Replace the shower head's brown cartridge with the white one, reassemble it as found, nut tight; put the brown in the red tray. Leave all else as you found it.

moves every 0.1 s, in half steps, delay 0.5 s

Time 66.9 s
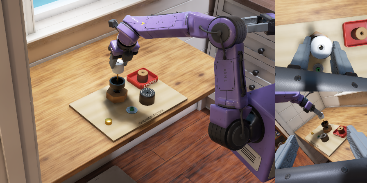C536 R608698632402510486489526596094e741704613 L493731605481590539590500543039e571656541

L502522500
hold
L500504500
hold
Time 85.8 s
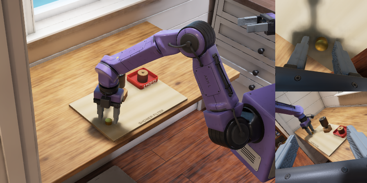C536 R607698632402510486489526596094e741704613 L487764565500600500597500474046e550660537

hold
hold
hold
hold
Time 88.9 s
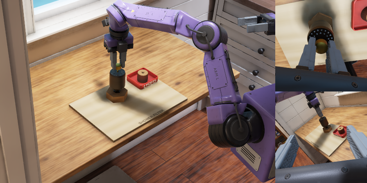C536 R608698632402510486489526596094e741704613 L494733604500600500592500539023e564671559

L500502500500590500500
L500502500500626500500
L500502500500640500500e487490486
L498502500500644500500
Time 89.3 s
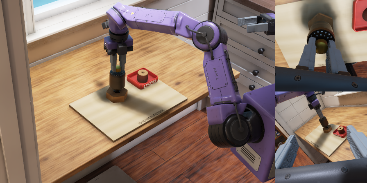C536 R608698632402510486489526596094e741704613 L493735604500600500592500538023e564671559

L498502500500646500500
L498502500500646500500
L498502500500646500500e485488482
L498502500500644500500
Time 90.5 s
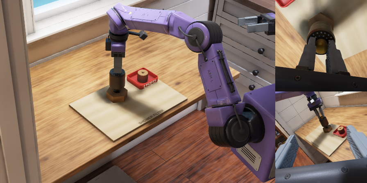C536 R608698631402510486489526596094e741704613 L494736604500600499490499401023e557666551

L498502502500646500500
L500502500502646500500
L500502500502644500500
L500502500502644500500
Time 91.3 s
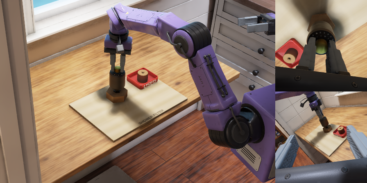C536 R608698631402510486489526596094e741704613 L493736604500600499402500521023e547665542

L500502500502644500500
L500502500500644498500
L500502500500638498500
L498502500500598500500
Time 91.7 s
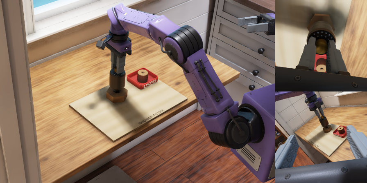C536 R608698631402510486489526596094e741704613 L494736604500600499459500591023e538666535

L500502500502554500500
hold
hold
hold
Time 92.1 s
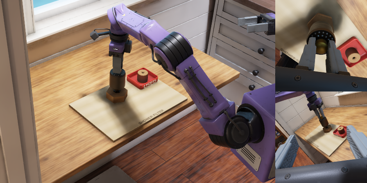C536 R608698631402510486489526596094e741704613 L494736604499600500530500595023e533669531

L500502500500496500511
L500502500500488500500
L500502500500450500500
L500500500500410500500
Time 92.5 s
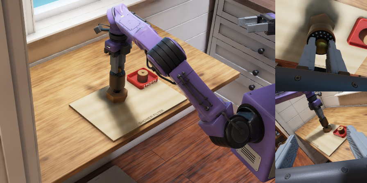C536 R608698631402510486489526596094e741704613 L493736604500600500568500573023e529671529

L500498500500376500500
L500498500500362500500
L500498500500356500500
L500498500500356500500
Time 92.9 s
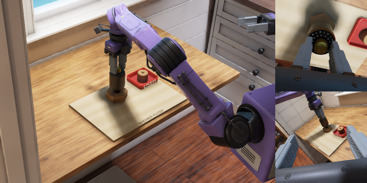C536 R608698631402510486489526596094e741704613 L493736604500600500567500575034e529671529

L500498500500356500500
L500498500500356500500
L500500500500356500500
L500500500500354500500
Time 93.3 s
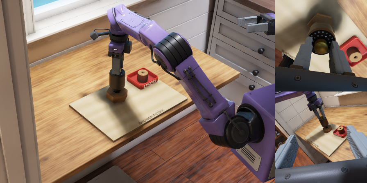C536 R608698631402510486489526596094e741704613 L493736604500600500513500599034e534668532

L500500500500354500500
L500500500500356500500e543500537
L500500500500356500500
L500500500500356500500
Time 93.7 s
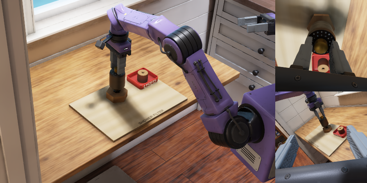C536 R608698631402510486489526596094e741704613 L493736604500600500428500569034e543665538

L500498500500356500500
L500498498500356500500
L500498498500356500500
L500500498500356500500
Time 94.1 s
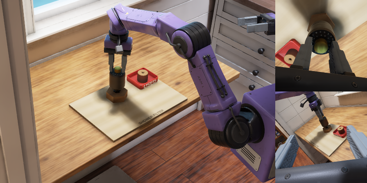C536 R607698631402510486489526596094e741704613 L493736604500600500400500493034e550664544

L500500500500356500500
L500500500500362500500
L500500500500402500500
L500500500500446500500e512506512
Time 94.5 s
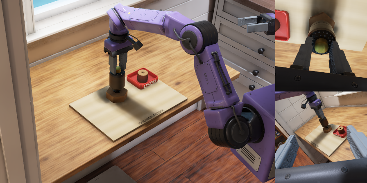C536 R608698632402510486489526596094e741704613 L493736604500600500431500428034e554665548

hold
hold
hold
hold
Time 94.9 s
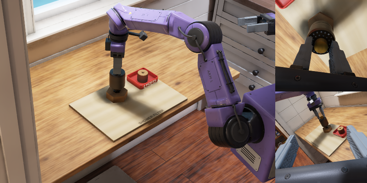C536 R608698631402510486489526596094e741704613 L493736604500600500506500400034e558667552

L500500498500502500479
L500500500500512500500
L500500500500546500500
L500500500500584500500
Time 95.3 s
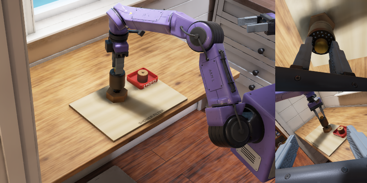C536 R608698631402510486489526596094e741704613 L493736604500600500529500404034e559667554

L500500500500614500500
L500500500500628500500
L500500500500634500500e478492477
L500500500500634500500
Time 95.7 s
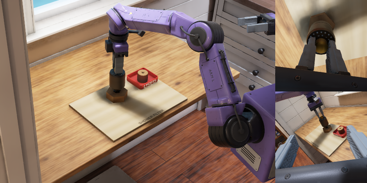C536 R608698631402510486489526596094e741704613 L493736604500600500526500404024e559667553

L500500500500634500500
L500500500500634500500
L500500500500634500500
L500500500500634500500
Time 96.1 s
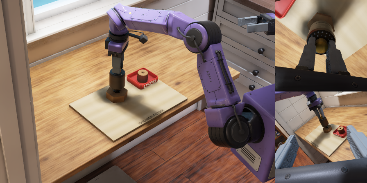C536 R608698631402510486489526596094e741704613 L493736604500600500464500407024e556666550

L500500500500634500500
L500500500500636500500e469500473
L500500500500636500500
L500500498500634500500
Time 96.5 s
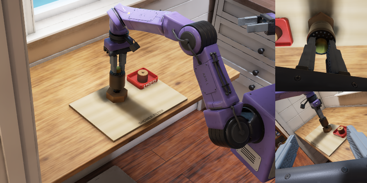C536 R608698631402510486489526596094e741704613 L494736604500600500409500458024e552665546

L500500500500634500500
L500500500500634500500
L500500500500634500500
L500500500500634500500
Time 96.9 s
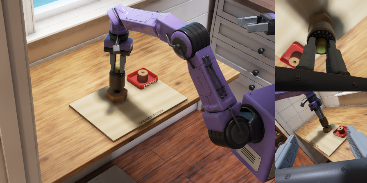C536 R608698631402510486489526596094e741704613 L494736604500600500410500543024e545664540

L500500500500634500500
L500500500500634500500
L500500500500634500500
L500500500500634500500
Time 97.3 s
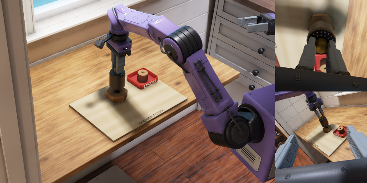C536 R608698631402510486489526596094e741704613 L494736604500600500457500590024e541665536

L500500498500634500500
L500500498500634498500
L498500500500634498500
L500502500500630498500e458542481
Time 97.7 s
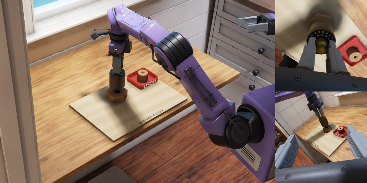C536 R608698632402510486489526596094e741704613 L494736604500600500541501591024e532669531

L500500500500612500500e456550479
L500502500502592500500e452558480
L502502500500574500500e446580483
L500502500500564498500e445598487
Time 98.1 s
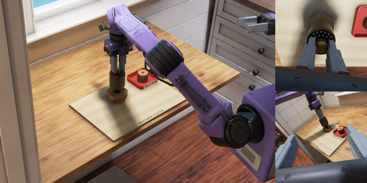C536 R608698632402510486489526596094e741704613 L494736604500600500589500545024e528673528

L498500500500544500500e456586493
L496500499502524498500
hold
hold
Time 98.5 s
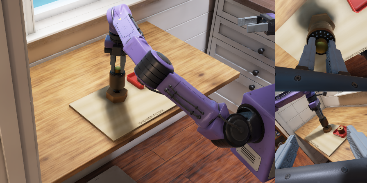C536 R608698631402510486489526596094e741704613 L494736604500600500598500483024e521680525

hold
hold
L500500500500498502510
L500500500500488502500
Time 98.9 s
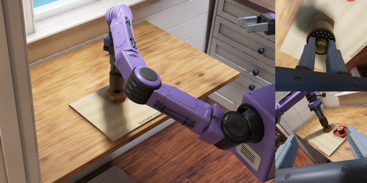C536 R608698631402510486489526596094e741704613 L493736604501600500591499458024e513694523

L500500500500452500500
L500500500500410500500
L500500500500376500500
L502500500500360500500
L500500500500356500500e514472500
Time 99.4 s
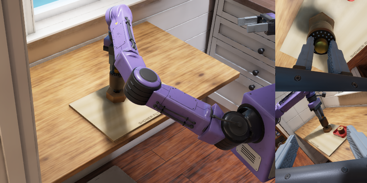C536 R608698631402510486489526596094e741704613 L493736604500600500591500459034e513694523

L502498500500356500500
L500498500500356500500
L500498500500356500500
L500500500500354500500
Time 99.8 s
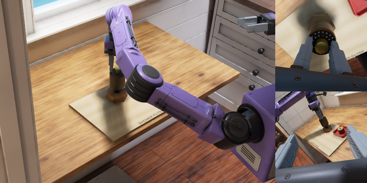C536 R607698631402510486489526596094e741704613 L493736604500600500600500508034e514691523

L500500500500354500500e521468506
L500500500500356500500
L500500500500356500500
L500498500498356500500
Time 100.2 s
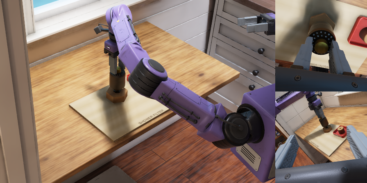C536 R607698631402510486489526596094e741704613 L493736604500600500553500585034e518684524

L500498500500356500500e531466515
L500498500500356500500
L500500500500356500500
L500500498500356500500
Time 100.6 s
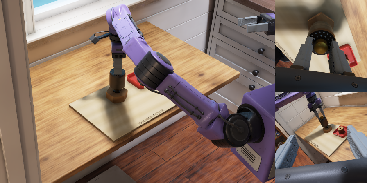C536 R608698631402510486489526596094e741704613 L493736604500600500482500598034e520680524

L500498500500354500500e536472522
L500498500500354500500
L500500500500356500500
L500500500500356500500
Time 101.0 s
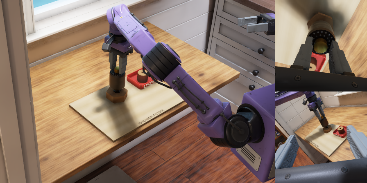C536 R608698632402510486489526596094e741704613 L493736604500600500415500553034e526674527

L500500500500356500500
L500498500500356500500
L500498500500364500500
L500498500500402500500e523494518
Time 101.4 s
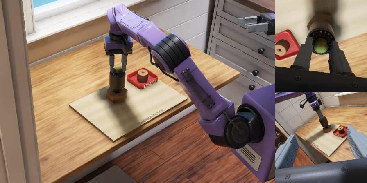C536 R608698631402510486489526596094e741704613 L493736604500600500404500472034e532669530

L500500500500446500500
hold
hold
hold
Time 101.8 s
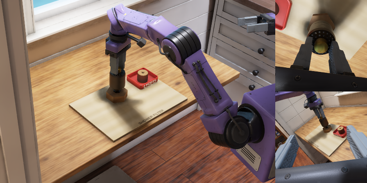C536 R608698631402510486489526596094e741704613 L493736604500600500456500410034e539666536

hold
L500500500500504500479
L500500500500512500500
L500500500502548500500
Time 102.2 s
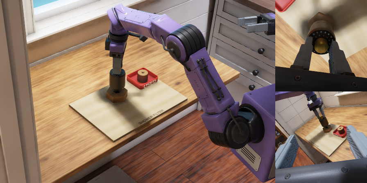C536 R607698631402510486489526596094e741704613 L493736604500600500488500401034e543665538

L500500500500590500500
L500500498500624500500
L500500500500640500500
L500500498500644498500
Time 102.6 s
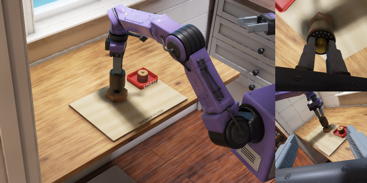C536 R608698631402510486489526596094e741704613 L493736604500600500486500401024e542665538

L500500498500644500500
L500500498500644500500e455528471
L500500498500644500500
L500500500500644500500
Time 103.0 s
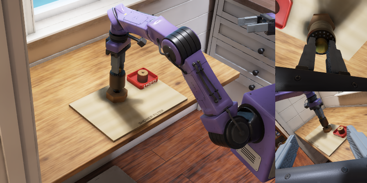C536 R608698631402510486489526596094e741704613 L493736604500600500441500419024e539666535

L500500500500644500500
L500500500500644500500
L500500500500646500500e462536482
L500500500500646500500
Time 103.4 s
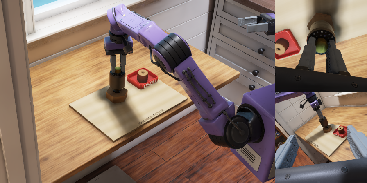C536 R608698632402510486489526596094e741704613 L494736604500600500401500489024e533669531

L500500498500644500500
L500500498500644500500
L500500498500644500500
L500500500500646500500e474538492
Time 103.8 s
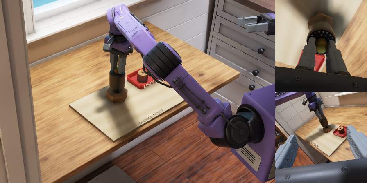C536 R608698632402510486489526596094e741704613 L494736604500600500425500566024e526674527

L500500500500644500500
L500500500500644500500
L500500500500644500500
L500500500500644500500
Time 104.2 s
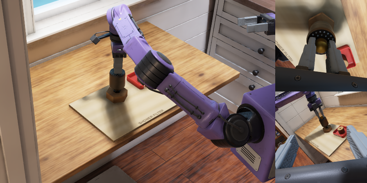C536 R608698632402510486489526596094e741704613 L494736604500600500499500600024e521680525

L500500500500646500500e482536499
L500500500500646500500
L500500498500638500500
L500500498500598500500
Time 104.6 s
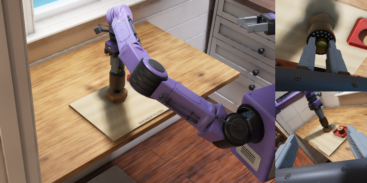C536 R607698631402510486489526596094e741704613 L494736604500600500574500568024e517686523

L500500500500552500500
L500500500
hold
hold
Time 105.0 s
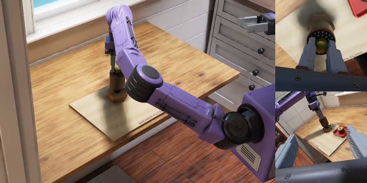C536 R607698631402510486489526596094e741704613 L494736604500600500600500490024e514691523

L500500500500498500510
L500500500500490500500
L500500500500452500500
L500500500500410500500
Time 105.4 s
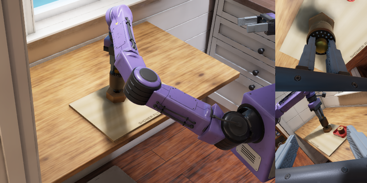C536 R607698631402510486489526596094e741704613 L494736604500600500591500459024e513694523

L500498500500376500500
L500500500500362500500e512474500
L500500500500356500500
L500500500500354500500
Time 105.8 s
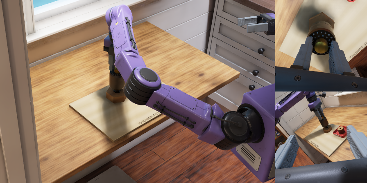C536 R607698631402510486489526596094e741704613 L493736604500600500594500465034e513693523

L500498500500354500500
L500498500500356500500e519468505
L502498500500356500500
L500500500500356500500
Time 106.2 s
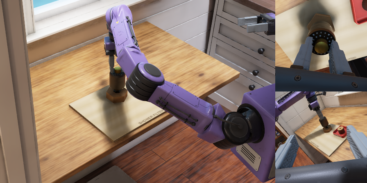C536 R608698631402510486489526596094e741704613 L493736604500600500596500528034e515690523

L500500498498356500500
L500500500498356500500e524468512
L500498500500356500500
L500500500500354500500
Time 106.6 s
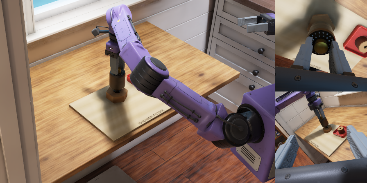C536 R608698631402510486489526596094e741704613 L494736604500600500543500590034e518684524

L500500500500354500500
L500500500500356500500
L500498500500356500500e536470520
L500498500500356500500
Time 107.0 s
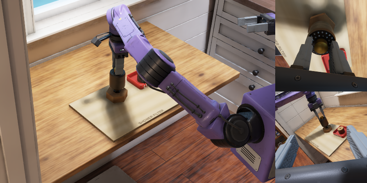C536 R608698631402510486489526596094e741704613 L494736604500600500462500593034e522679525

L500498498500356500500
L500498500500356500500
L500498500500356500500
L502500500500356500500e539482528
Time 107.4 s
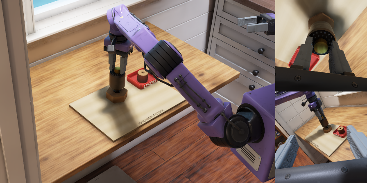C536 R607698631402510486489526596094e741703613 L494736604500600500406500534034e527673528

L500500500500356500500
L500500498500362500500
L500500500500402500500
L500498500500446500500
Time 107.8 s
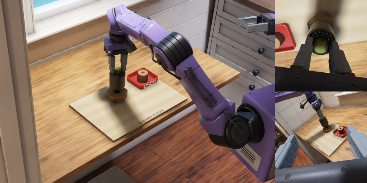C536 R607698631402510486489526596094e741704613 L493736604500600500412500453034e534668531

hold
hold
hold
hold
